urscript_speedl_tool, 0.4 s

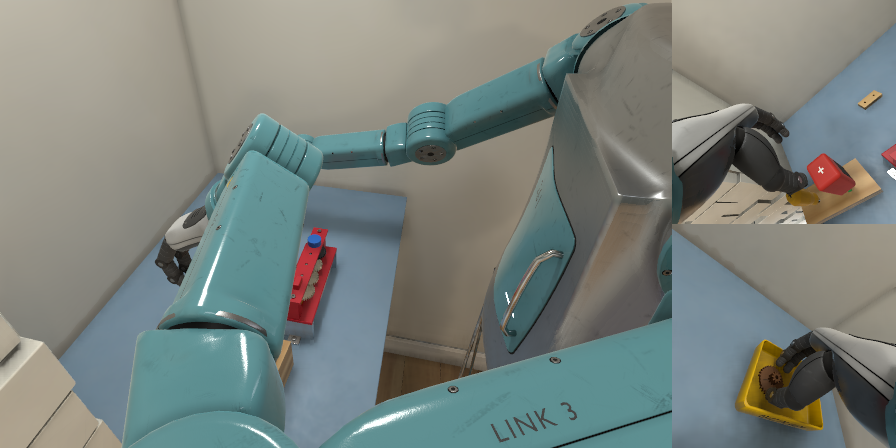R -178 628 817, -4 100 2, -85 -5 52, 35, tips 15 22 124, 24 72 125, 6 72 125. L -154 380 348, 0 100 1, 98 0 -21, 61, tips 15 -9 124, 24 -85 125, 6 -85 125. Base. Camera 657, 0 63 77, 100 0 0

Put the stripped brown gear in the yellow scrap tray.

speedl(in_tool([-0.003, -0.004, -0.177, 0.00, 0.00, 0.00]), a=5) # right
rq_move(160) # right
set_thumb([0.000, 0.000, 0.000]) # right
set_index([0.000, 0.000, 0.000]) # right
set_middle([0.000, 0.000, 0.000]) # right
speedl(in_tool([0.000, 0.000, 0.000, 0.00, 0.00, 0.00]), a=5) # left
rq_move(93) # left
set_thumb([0.000, 0.000, 0.000]) # left
set_index([0.000, 0.000, 0.000]) # left
set_middle([0.000, 0.000, 0.000]) # left
set_base([0.000, 0.000, 0.000])
